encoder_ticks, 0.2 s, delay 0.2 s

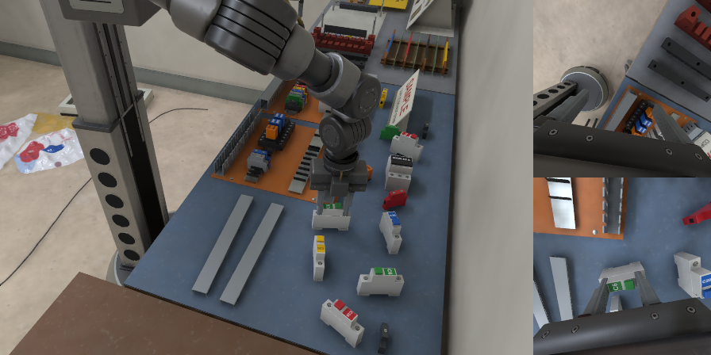R joints 81 25 -124 73 -52 2 41, 561 -279 60, 0 0 -100, 98 18 0, 44. L joints 98 79 -127 129 -66 -17 -126, 300 460 172, 0 0 -100, 99 14 0, 110. Torso joints 924. Base. Camera 558 -937 712, -16 73 -66, 98 22 1
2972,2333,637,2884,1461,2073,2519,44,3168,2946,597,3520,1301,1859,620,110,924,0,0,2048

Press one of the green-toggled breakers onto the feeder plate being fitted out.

3000,2342,642,2923,1442,2072,2514,32,3168,2948,597,3520,1301,1859,619,110,924,0,0,2048
